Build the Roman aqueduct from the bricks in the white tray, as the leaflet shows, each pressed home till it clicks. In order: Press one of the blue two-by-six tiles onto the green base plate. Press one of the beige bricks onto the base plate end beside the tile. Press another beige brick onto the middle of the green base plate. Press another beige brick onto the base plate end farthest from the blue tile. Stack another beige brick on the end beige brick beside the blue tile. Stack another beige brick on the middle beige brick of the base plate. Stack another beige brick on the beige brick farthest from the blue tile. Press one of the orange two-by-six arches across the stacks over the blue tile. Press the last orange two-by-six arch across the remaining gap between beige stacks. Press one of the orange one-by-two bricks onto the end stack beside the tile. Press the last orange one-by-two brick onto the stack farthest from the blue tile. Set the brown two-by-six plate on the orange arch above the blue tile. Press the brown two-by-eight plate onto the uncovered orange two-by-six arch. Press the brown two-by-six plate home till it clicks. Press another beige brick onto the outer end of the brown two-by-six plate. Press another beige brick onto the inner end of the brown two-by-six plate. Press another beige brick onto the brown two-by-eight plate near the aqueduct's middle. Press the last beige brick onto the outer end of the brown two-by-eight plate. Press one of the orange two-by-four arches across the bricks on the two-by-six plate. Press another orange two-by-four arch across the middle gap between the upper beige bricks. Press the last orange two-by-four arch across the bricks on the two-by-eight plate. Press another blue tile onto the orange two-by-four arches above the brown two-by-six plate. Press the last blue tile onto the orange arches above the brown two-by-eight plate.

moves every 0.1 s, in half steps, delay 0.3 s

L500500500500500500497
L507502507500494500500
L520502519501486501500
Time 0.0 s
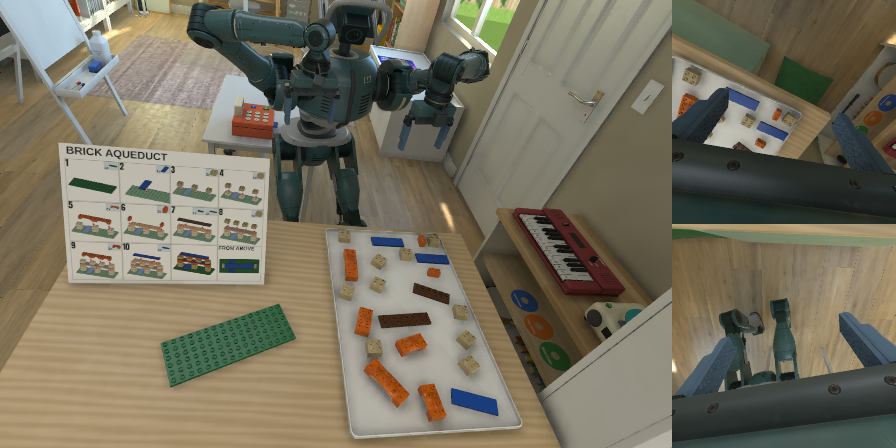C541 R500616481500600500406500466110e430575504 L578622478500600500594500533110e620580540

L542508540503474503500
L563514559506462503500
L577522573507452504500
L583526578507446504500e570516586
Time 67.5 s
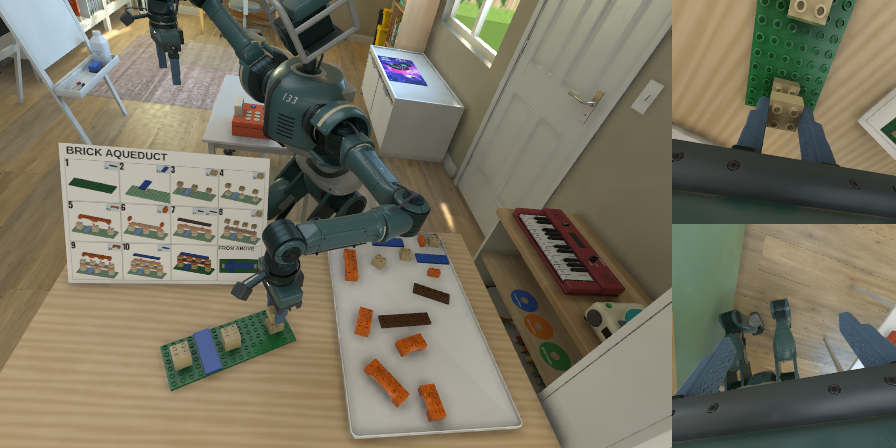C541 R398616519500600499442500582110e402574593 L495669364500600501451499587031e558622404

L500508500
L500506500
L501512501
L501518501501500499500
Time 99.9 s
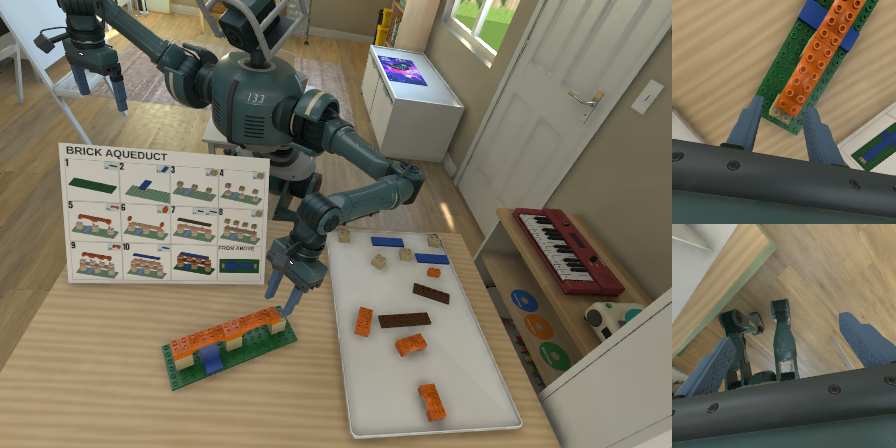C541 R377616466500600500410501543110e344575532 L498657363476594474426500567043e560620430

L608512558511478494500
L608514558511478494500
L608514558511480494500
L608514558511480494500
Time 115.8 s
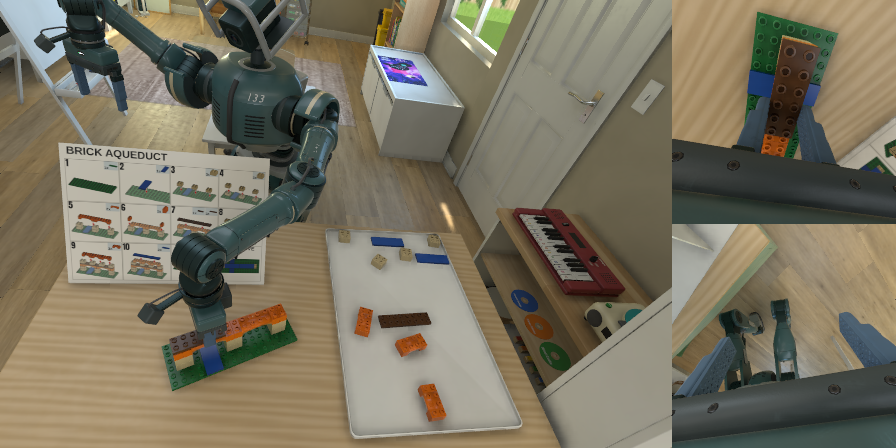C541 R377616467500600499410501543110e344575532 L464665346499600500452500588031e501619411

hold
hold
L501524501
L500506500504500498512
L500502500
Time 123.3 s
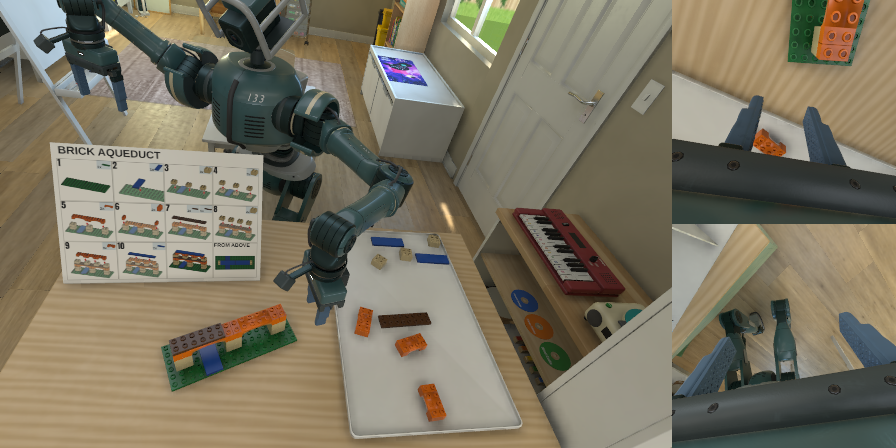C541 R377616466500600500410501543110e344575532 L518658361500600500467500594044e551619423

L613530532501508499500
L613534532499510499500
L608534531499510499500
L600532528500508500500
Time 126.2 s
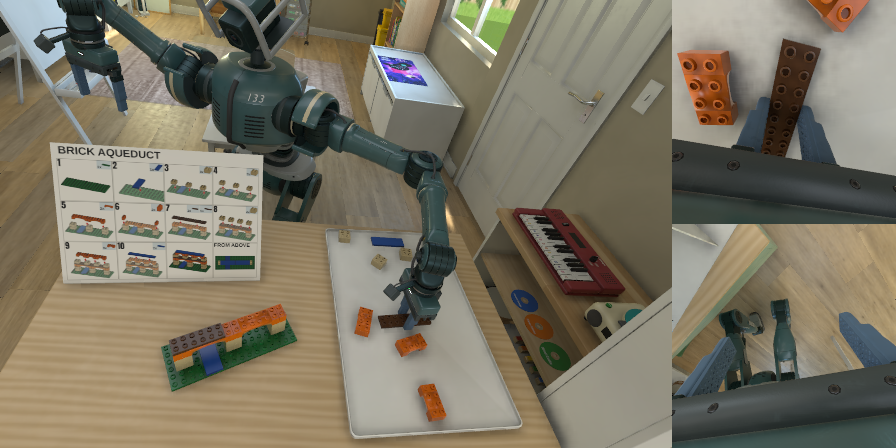C541 R377616467500600500410500543110e344575532 L571681376500600500482500598031e577622451

L444458489500494500500
L417462483500490500500
L399462479501488501500
L390462476501488501500
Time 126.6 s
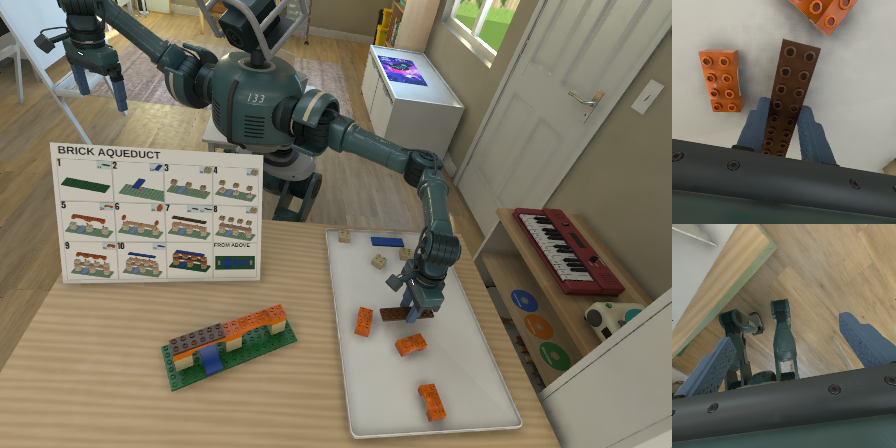C541 R377616467500600500410500543110e344575532 L568672375500600500481500598031e576622450

Re500500500 L386464475500488500500e459492445
L385468476500488500500
L385472476500488500500
L383482475501488501500
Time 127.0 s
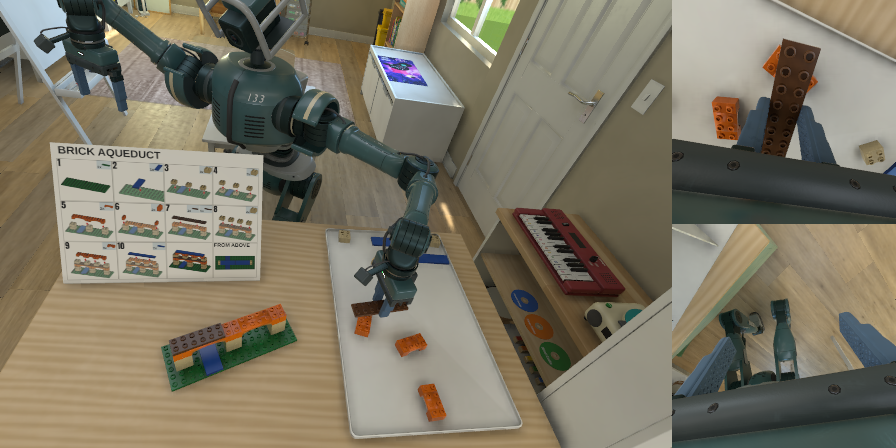C541 R377616466500600500410500543110e344575532 L548664371500600500473500596031e571622442

L383488475501486501500
L383496475500486500500
L383502475499488501500
L388508476499488501500
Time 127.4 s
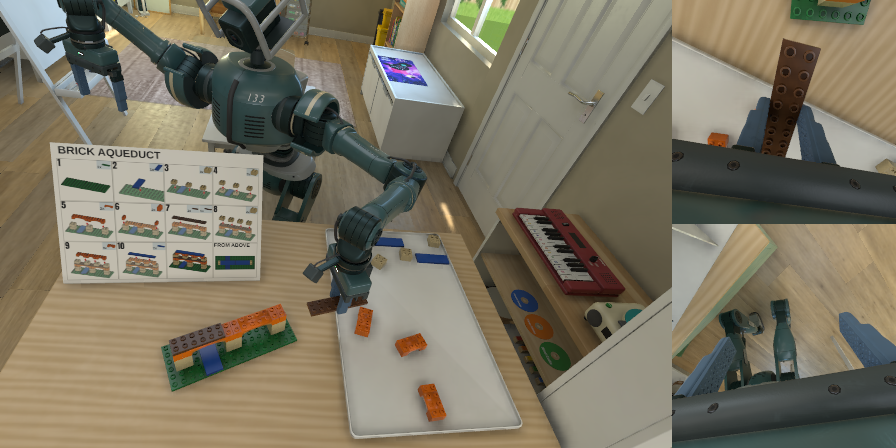C541 R377616466500600500410500543110e344575532 L520658365500600501463499593031e556620426

L397512478500490500500
L420512483500492500500
L446512487499494501500
L474510495
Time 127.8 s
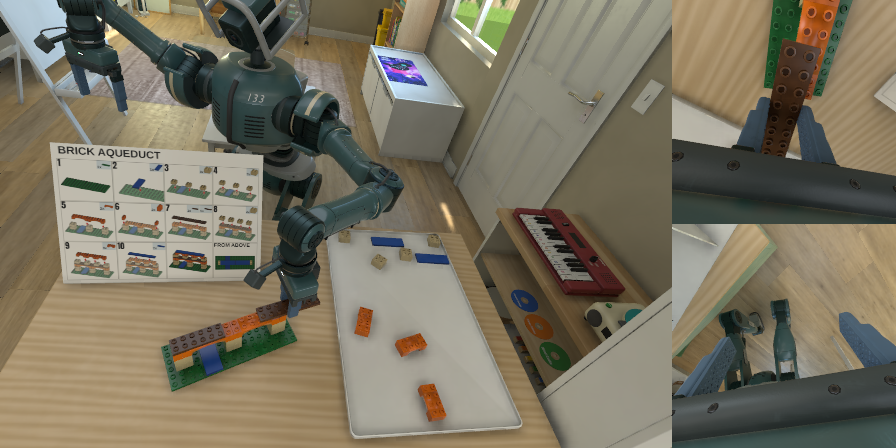C541 R377616466500600500410500543110e344575532 L498658361499600501455499589031e543620419

L493508499
L500504500
hold
hold
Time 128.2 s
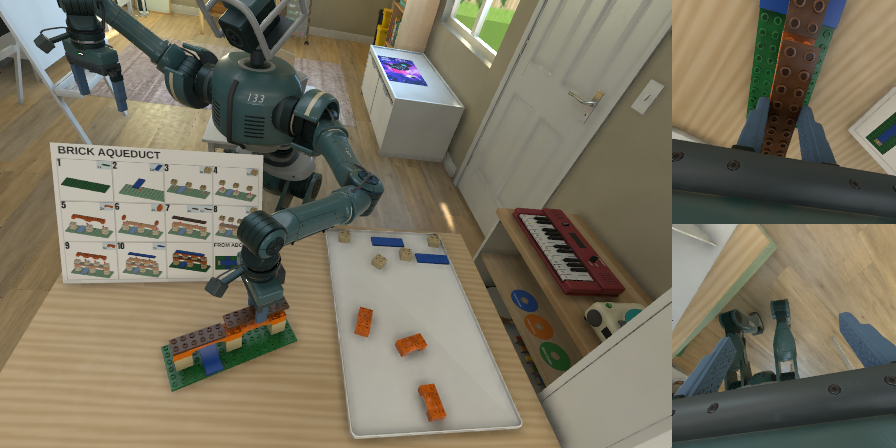C541 R377616466500600500410500543110e344575532 L485661358499600500451499587031e533621415

L500510497501500499500
L500518497
L497516497
L497510497
L497508497
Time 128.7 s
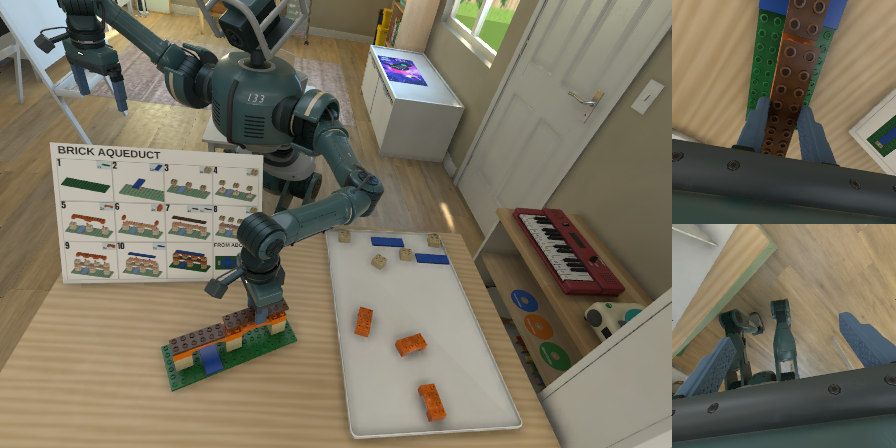C541 R377616467500600500410500543110e344575532 L485663358499600501451499587031e533622415

L499508499
L500516500e503500500
L501528501e503506500
L503540503501500499500e503514500
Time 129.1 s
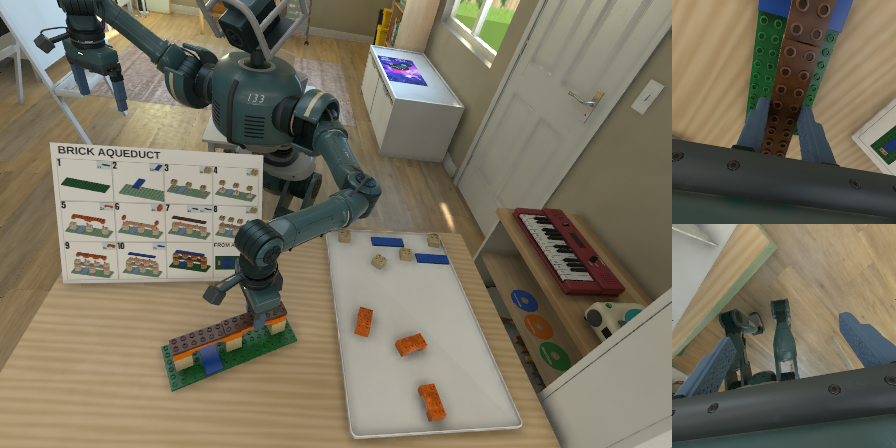C541 R377616466500600500410500543110e344575532 L485665357499600501451499587031e532622414

L503548503e503518500
L503550503e506518503
Le503514500
hold
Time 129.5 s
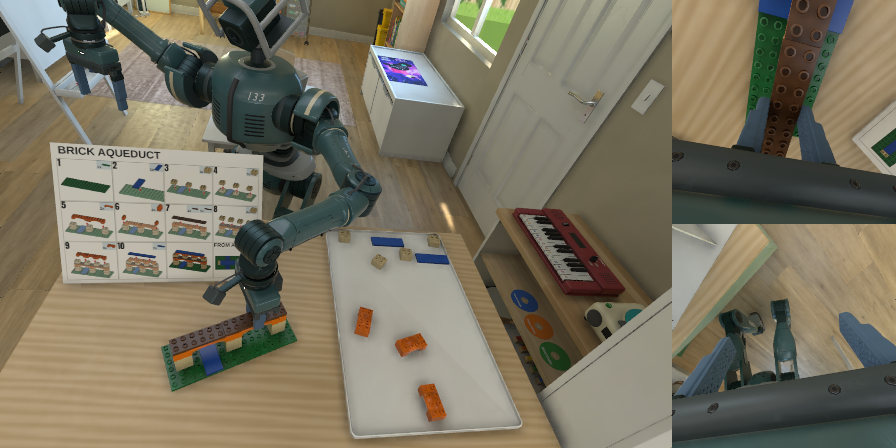C541 R377616467500600499410501543110e344574532 L485665357499600500451500587031e533622414

hold
L501524501504500498500
L500502500500500500500
L500494500
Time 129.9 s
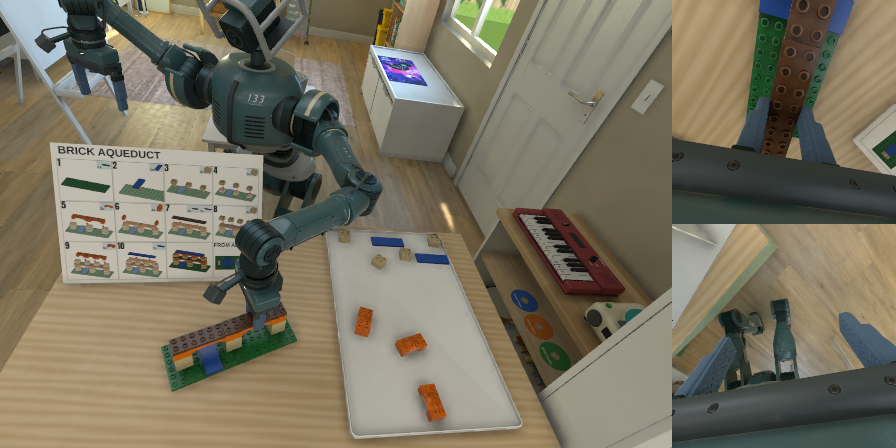C541 R377616467500600499410501543110e344576532 L485665357499600499451500587031e533622415

L500490500
L500490503
L502498504501500499500
L501504501
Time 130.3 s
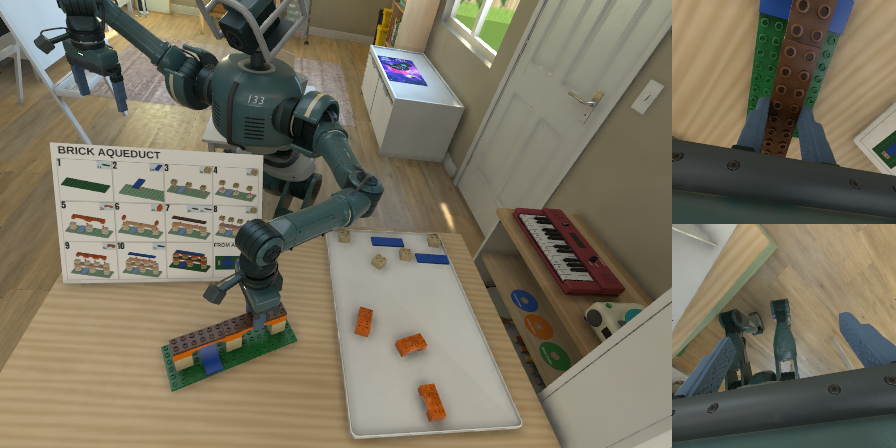C541 R377616466500600500410500543110e344576532 L485665357499600499451500587031e533621415

L500506500
L500508500
L500510500
L500518500
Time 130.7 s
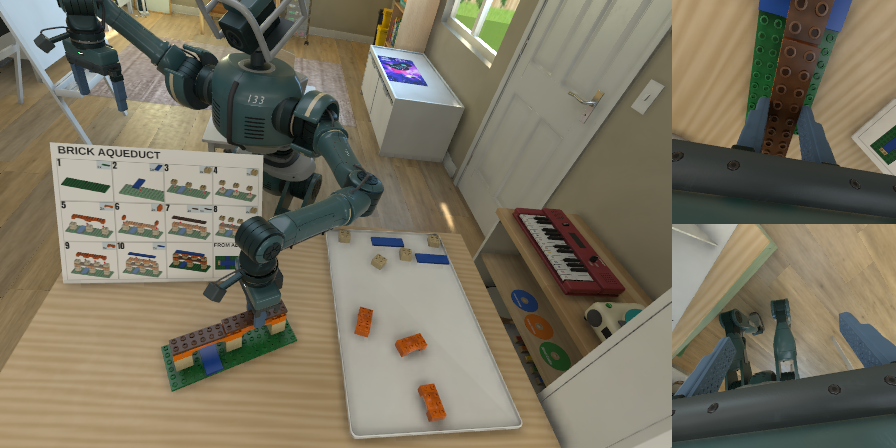C541 R377616466500600500410500543110e344575532 L485664358500600500451500587031e533621415

L501528501
L503538503504500498500
L503546503
L503548503
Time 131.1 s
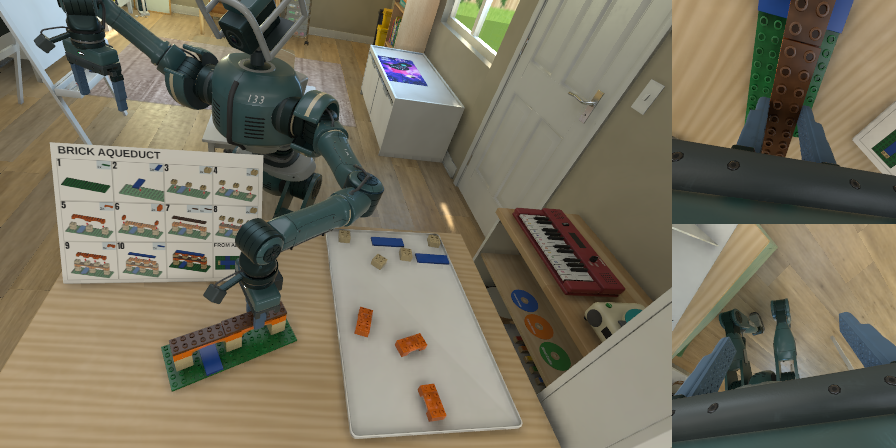C541 R377616467500600499410500543110e344575532 L485665358499600499451501587031e534622415

hold
hold
L501522501504500498500
L501506501504500498512
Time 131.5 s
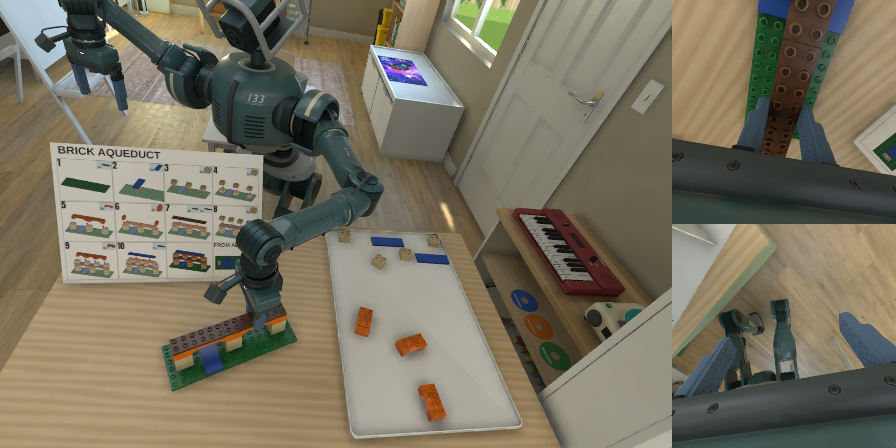C541 R377616467500600499410501543110e344575532 L485666358499600498451501587031e534622415

L501502501
hold
L499502501500500500500
L500496500
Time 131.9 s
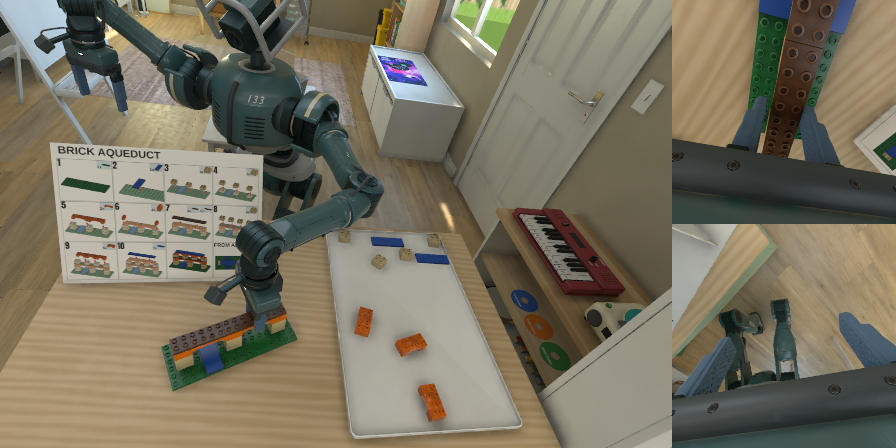C541 R377616466500600500410500543110e344576532 L485666358499600500451500587041e534622415

L501476499
L500458500500500500470
L503468503
L507490504
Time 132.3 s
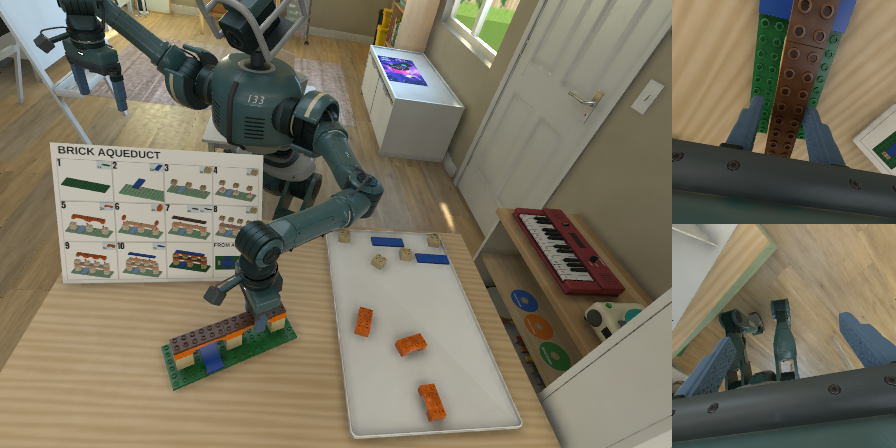C541 R377616466500600500410500543110e344575532 L485666358499600500451500587043e534622415

L513504507
L516506509
L514504508
L511506505
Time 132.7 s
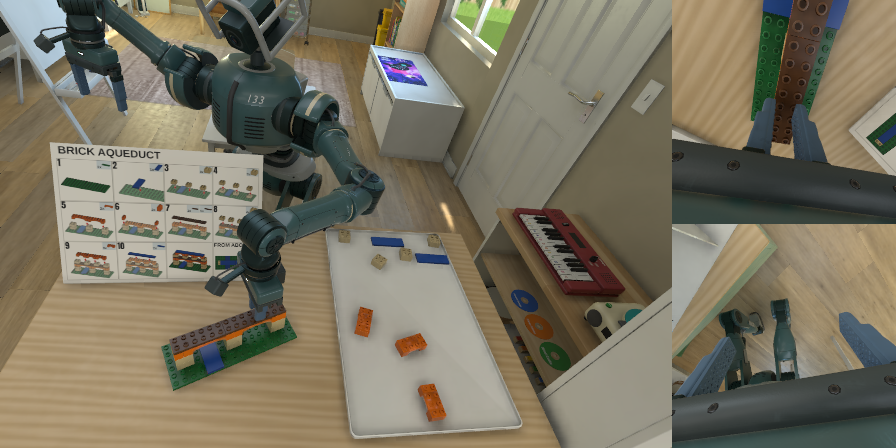C541 R377616466500600500410500543110e344575532 L486660359499600500451500587015e534620415

L507518504
L503530503
L501538501
L503546500501500499500
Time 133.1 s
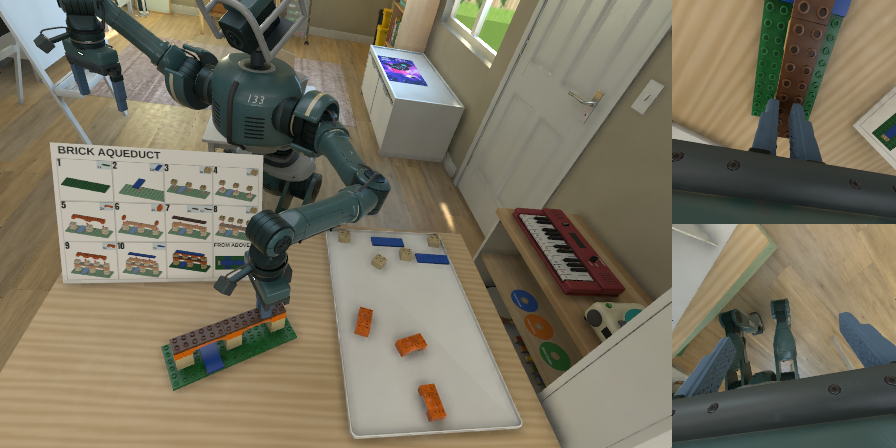C541 R377616466500600500410500543110e344575532 L489662360499600500451500587013e537620416

L503550500
L503546500
L501518499
L496492496501500499500
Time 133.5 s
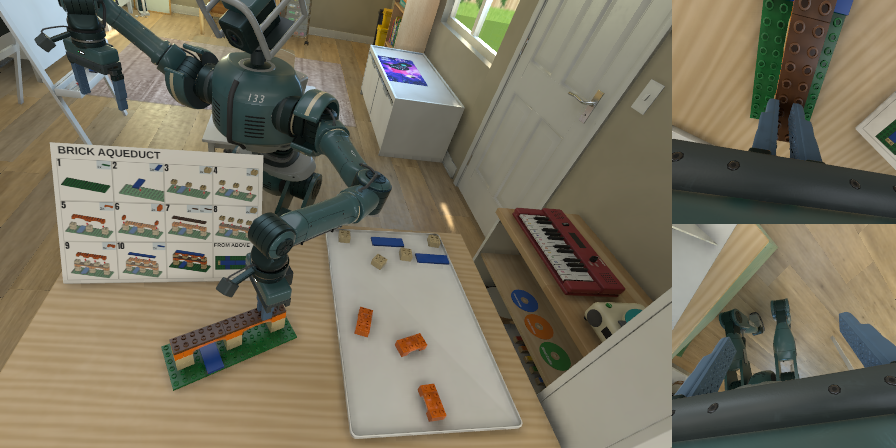C541 R377616467500600499410501543110e344575532 L489664360498600499451500587013e538622417

L467486480
L442490468
L454508476
L484524491
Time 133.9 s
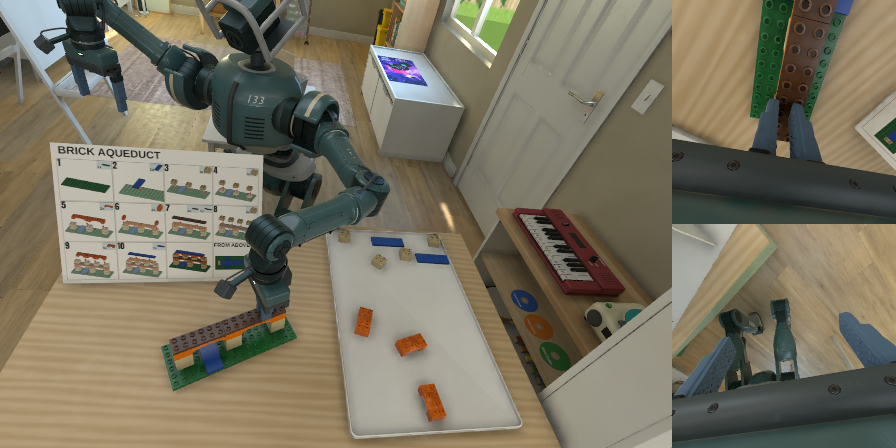C541 R377616466500600500410500543110e344576532 L488663359499600500451499587013e537621416

L503536500500500500500
L504544501501500499500
L504550501
L504544501
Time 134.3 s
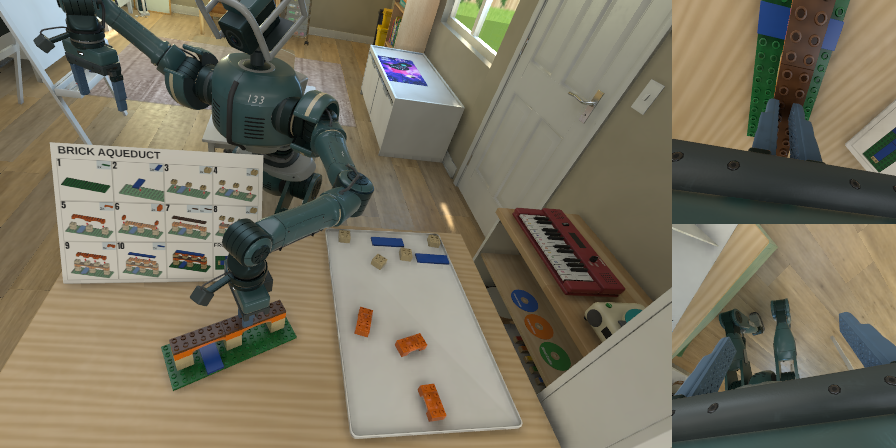C541 R377616467500600499410500543110e344575532 L480663355498600499451500587013e528621413

L504518501
L507490501501500499500
L526486513
L543490524
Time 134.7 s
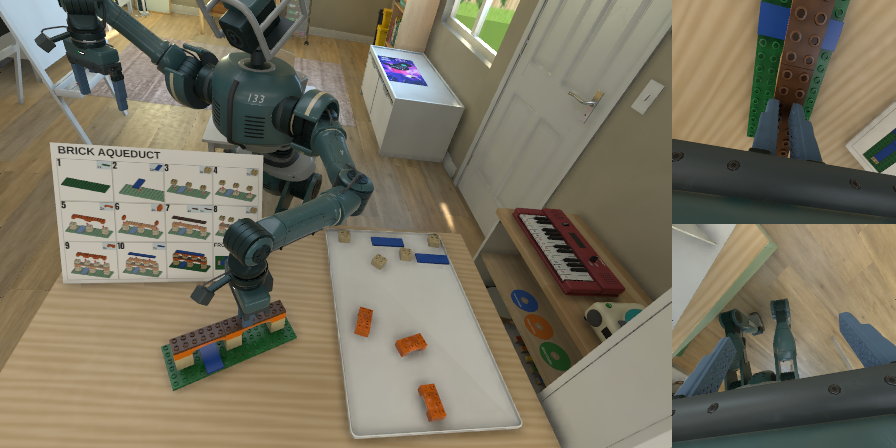C541 R377616467500600499410501543110e344576532 L480664355499600500451500587013e527621413

L533510520
L513526507
L501536501501500499500
L501546501
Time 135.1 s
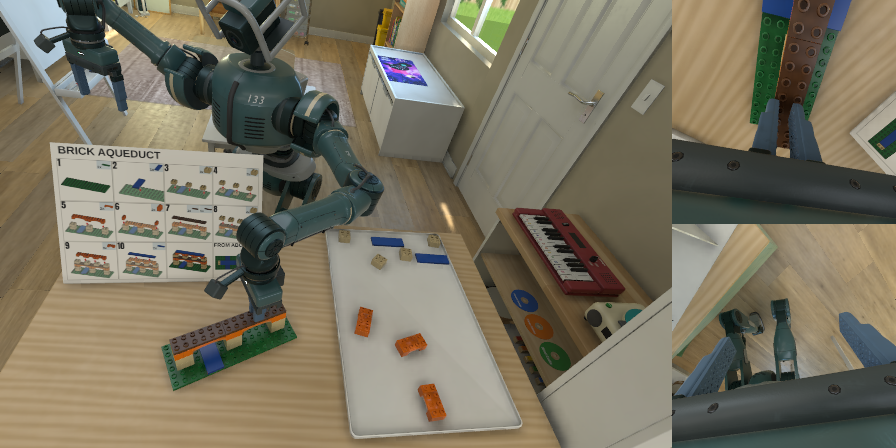C541 R377616467500600500410500543110e344576532 L487663359499600500451500587013e535621415

L501550501
hold
hold
hold
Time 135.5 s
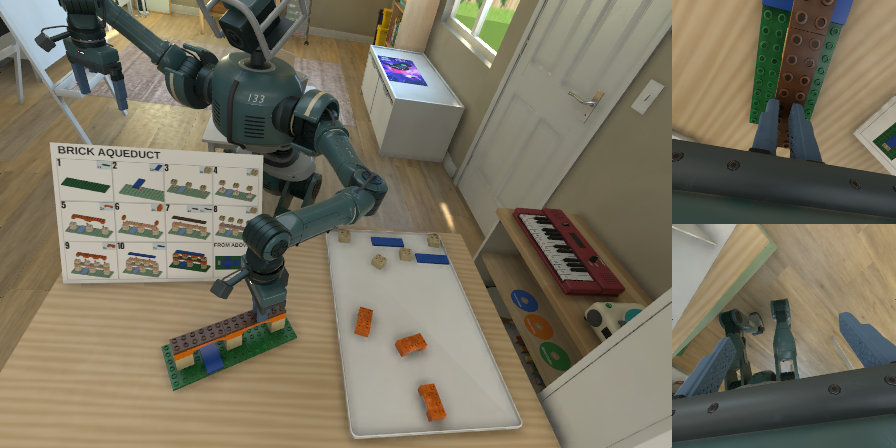C541 R377616467500600499410501543110e344575532 L487664359498600498451501587013e536622416

L500526500
L500504500503500497500
L499490499
L497480497
L487480493497500503500
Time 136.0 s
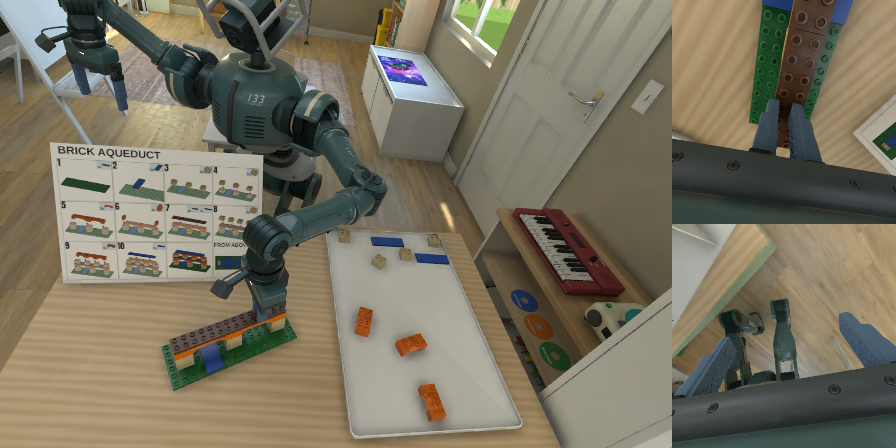C541 R377616467500600499410501543110e344576532 L487664359499600500451500587013e535622415

L474488487495500509500
L454492473492500514500
L437492462489500517500
L425494457488500522500
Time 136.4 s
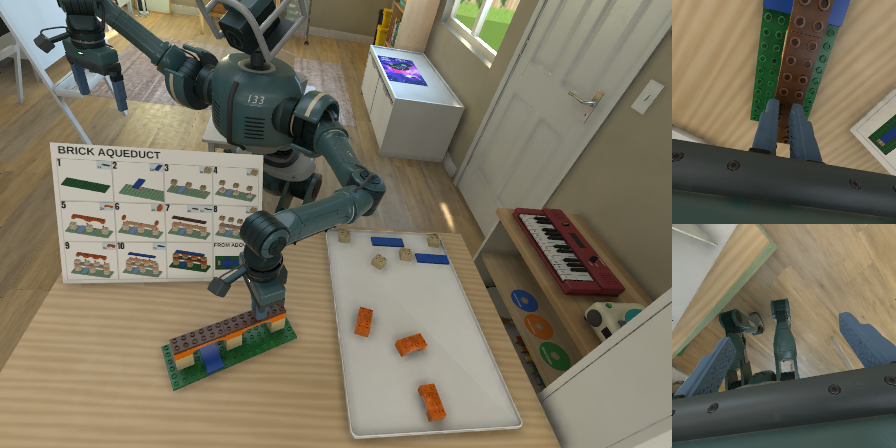C541 R377616467500600500410500543110e344575532 L485661358498600499451500587013e534620415

L422498457487500523500
L425502457487500523500
L431506460486500520500
L445506468491500516500
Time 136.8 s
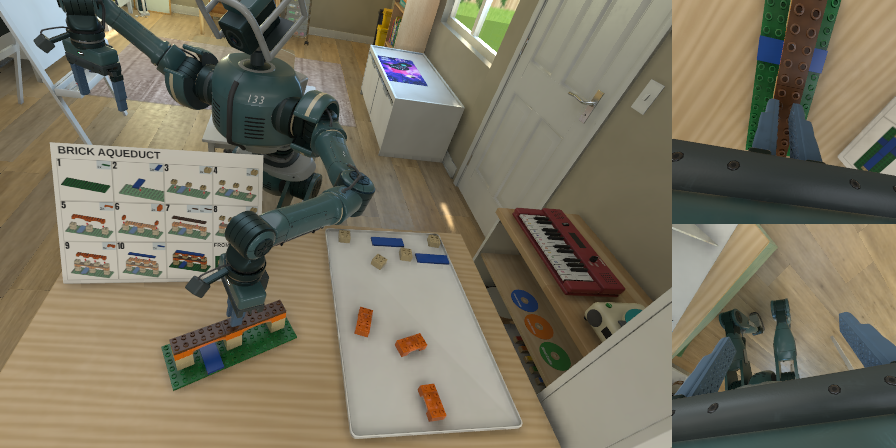C541 R377616466500600500410500543110e344575532 L471659350483598491451499587013e525621412

L464508480493500510500
L484518491
L497530497
L501534501
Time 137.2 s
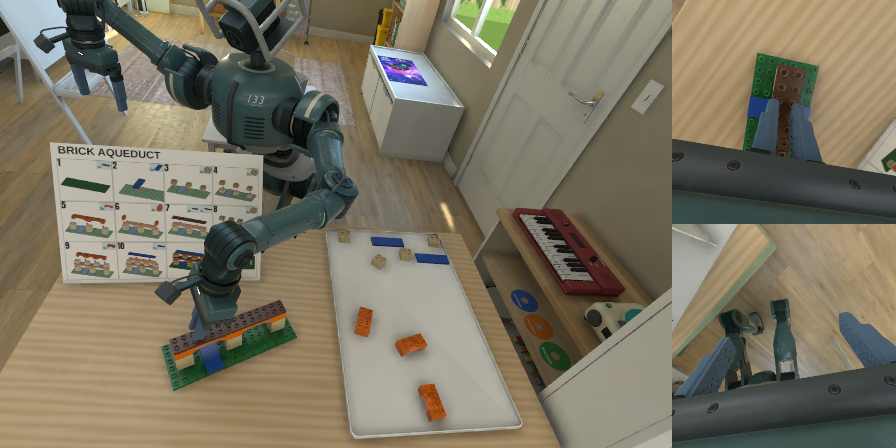C541 R377616466500600500410500543110e344575532 L458660343471594484451499587013e517622411

L501536501
L501544501
L503548503506500497500
hold
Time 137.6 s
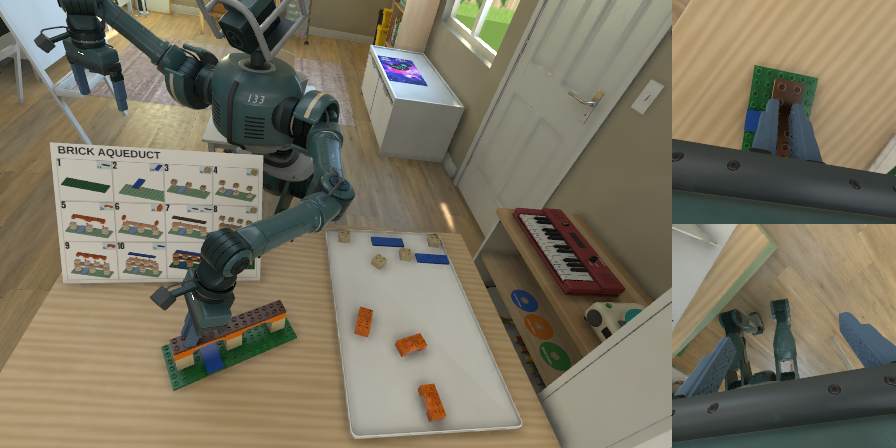C541 R377616467500600499410500543110e344575532 L457663342469593482451500587013e518624411

L503548503505500494500
hold
hold
L501526501
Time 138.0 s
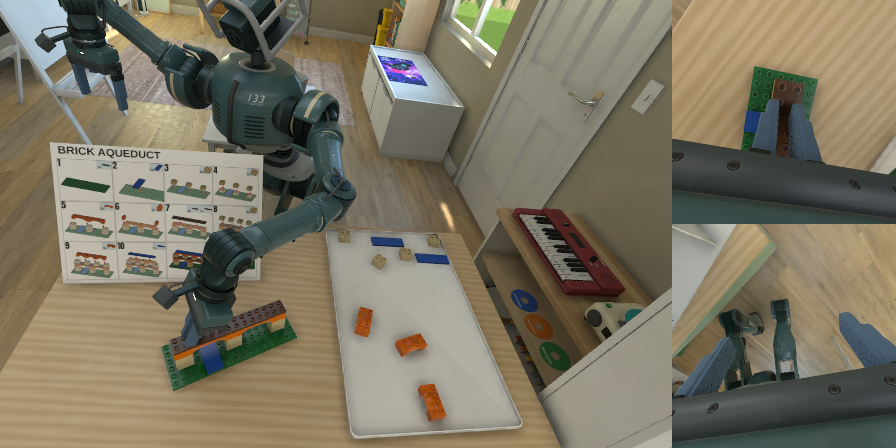C541 R377616467500600499410501543110e344575532 L457663342468593482451500587013e518625411

L500504500504500496500
L500490500
L503478503500500500525
L525476518500504500500
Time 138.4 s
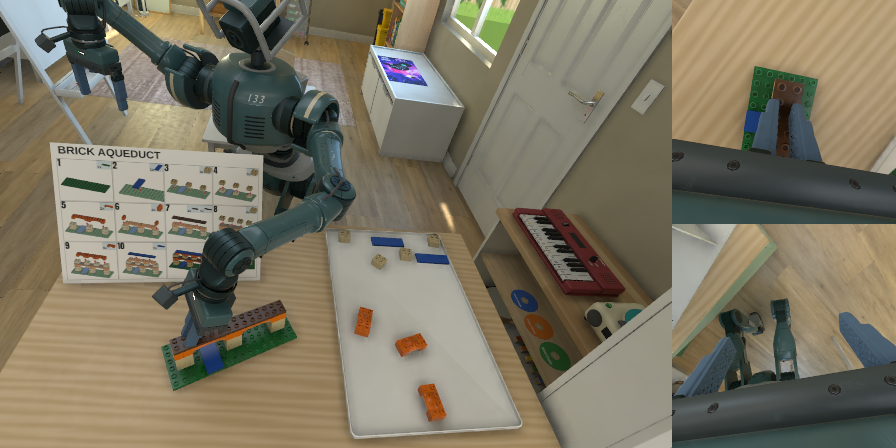C541 R377616467500600499410500543110e344576532 L457663342469593483451500587013e517624411

L551484537500506500500
L577488553500508500500
L590488565501510501500
L597490572501510501500e616496546
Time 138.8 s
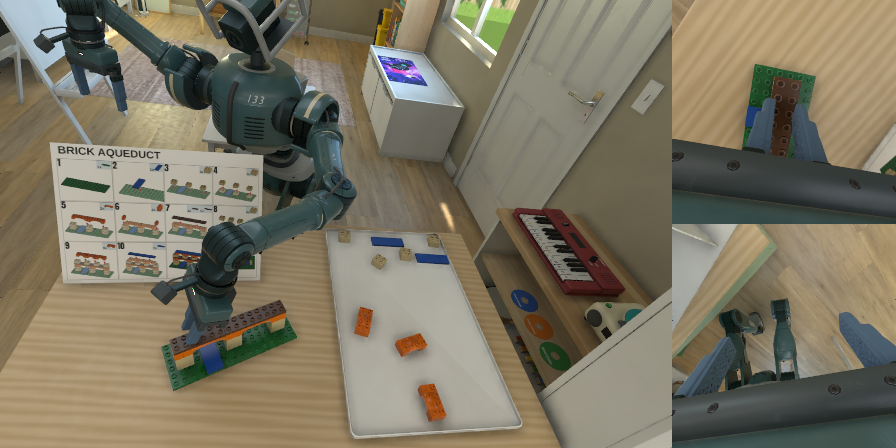C541 R377616467500600500410501543110e344576532 L458659343469594483452500588025e520623412

Re499498499 L600492572501512499500e609496556
L600494572501512499500
L598496574503512500500
L600496572503512500500
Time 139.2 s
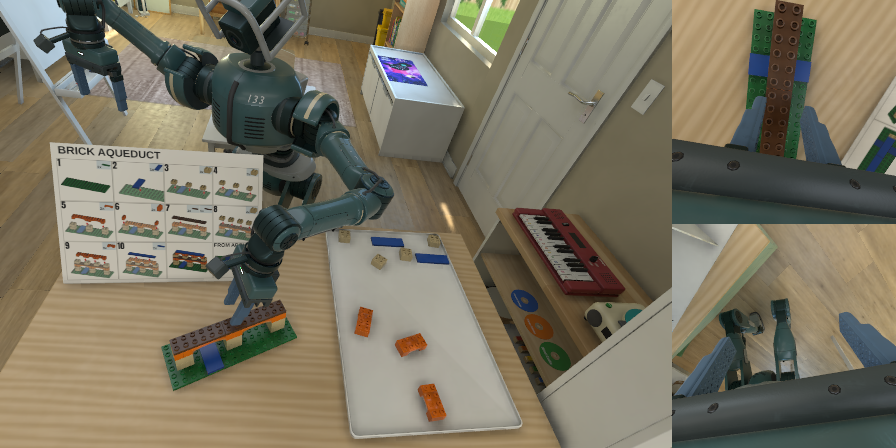C541 R377616466500600500410500543110e344575532 L477657356468593485458500591038e543624419

L600498572503512500500
L600502572500512500500
L600506572500512500500
L600508572503512500500
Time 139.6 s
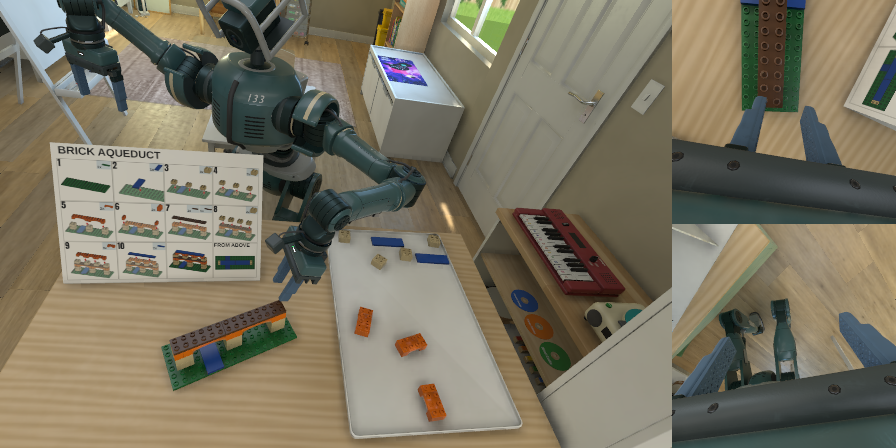C541 R377616466500600500410500543110e344575532 L501656373467594488467500594038e568623438

L598510571503512500500
L598510571500510500500
L600512572500510500500e531486604
L600514572501512499500
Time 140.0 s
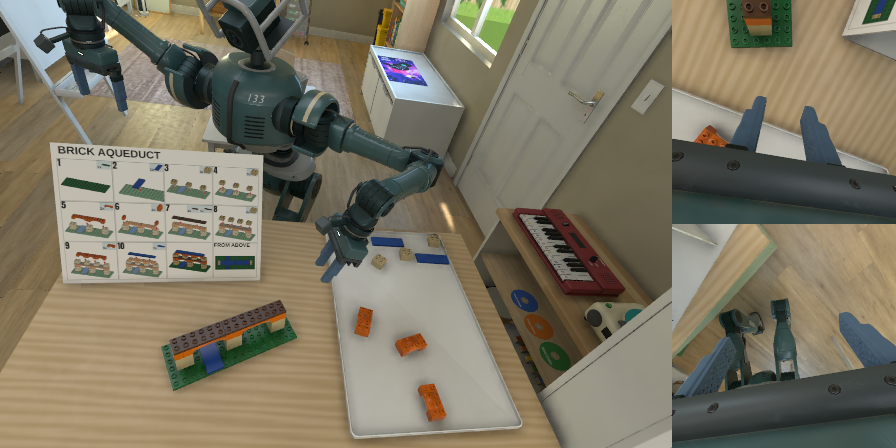C541 R377616467500600500410500543110e344575532 L520657387466594491474500596038e578620454

L598514571501512499500
L598516571501510499500
L598516571500510500500e501496581
L598518571501512501500e498504575
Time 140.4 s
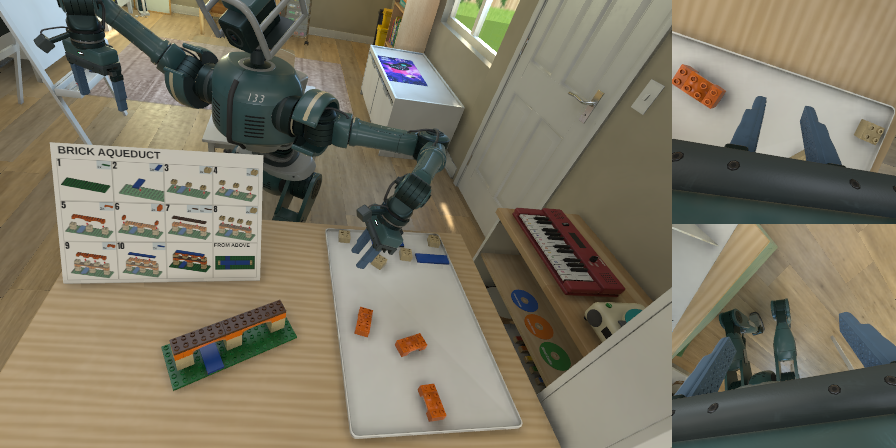C541 R377616466500600500410500543110e344575532 L544660404466594494483501599038e586616481

L597518572501512499500e495504564
L595520571501510499500e492502561
L597520569501510499500e492502550
L597520569500512500500e491500541
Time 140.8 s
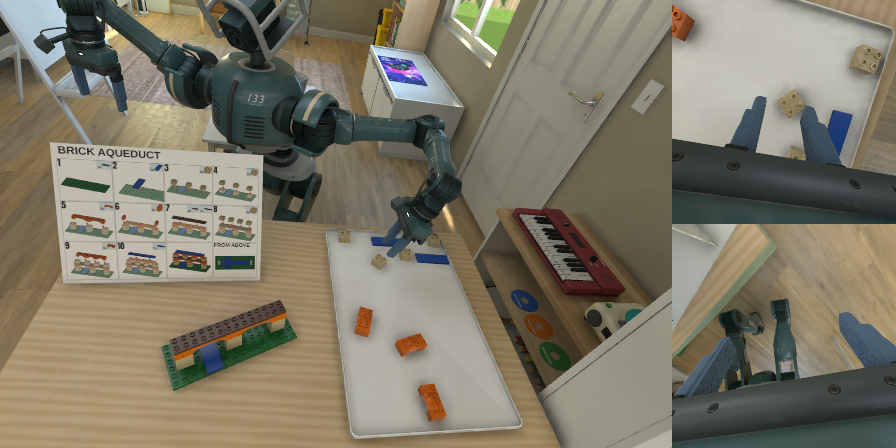C541 R377616466500600500410500543110e344575532 L565663419465594497491500600038e586616498

L597522569500512500500e493506534
L590522565501510499500
L579522556500510497500
L561518544500508497500
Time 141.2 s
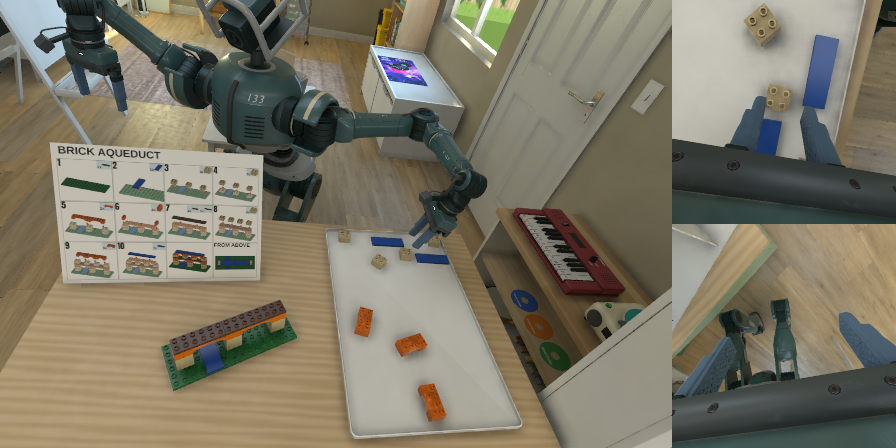C541 R377616466500600500410500543110e344575532 L586667434465594499499500600038e584617508

L539512529
L519508512501502499500
hold
L500500500
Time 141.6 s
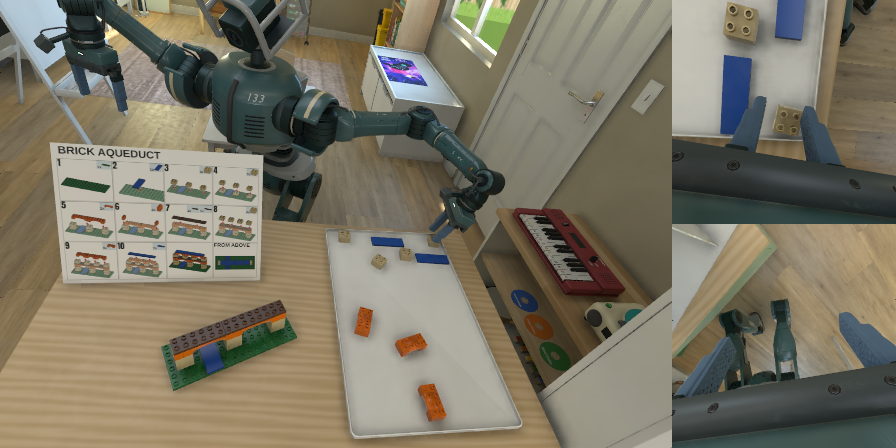C541 R377616466500600500410500543110e344575532 L601672445465594501505501600038e583618510

hold
hold
hold
L499522499
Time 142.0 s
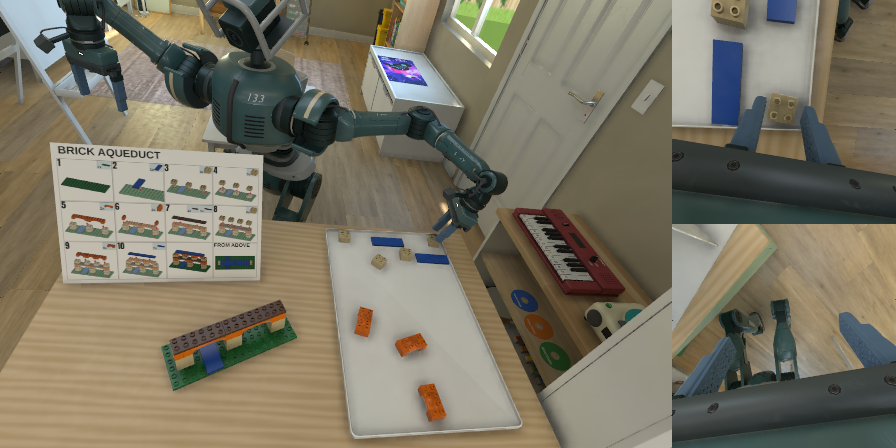C541 R377616466500600500410500543110e344575532 L603672446466594502506500600038e583618510

L499540499
L499534499
L500516500500500500462
L500506500
hold
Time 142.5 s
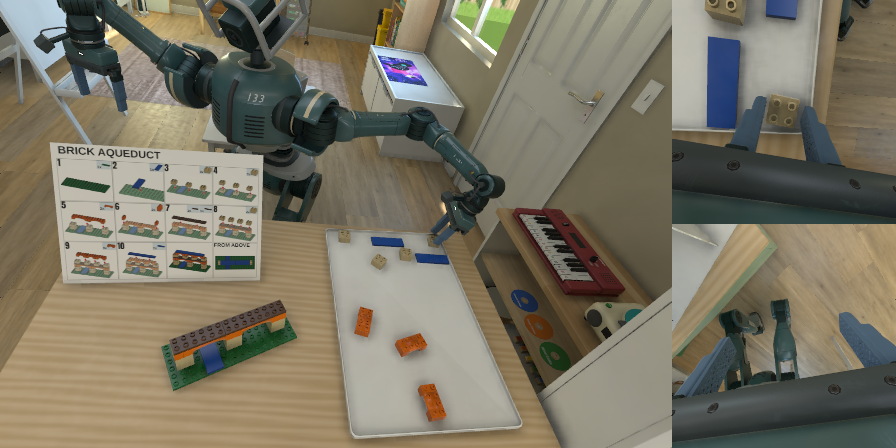C541 R377616466500600500410500543110e344575532 L603677446466594502506500600038e584619510

hold
L500496500
L500470500
L494442497e497488506
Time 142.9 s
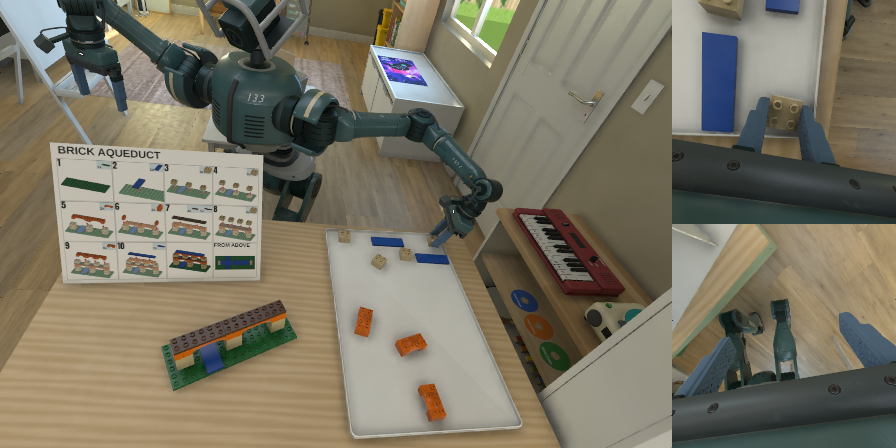C541 R377616467500600500410500543110e344575532 L603678446466594502506500600031e584619510

L474448481500498500500
L449468463500494500500
L425478446501492501500
L410478435500490503500
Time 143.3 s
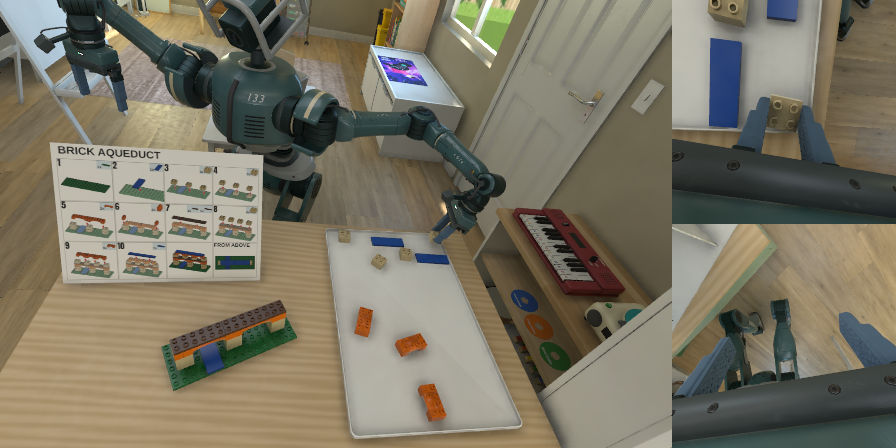C541 R377616467500600500410500543110e344575532 L602671446466594502505500600031e583617510

L405478429499490501500
L402478429499488501500e509502459
L402480429499488501500e509502453
L400482428499488501500e508500442
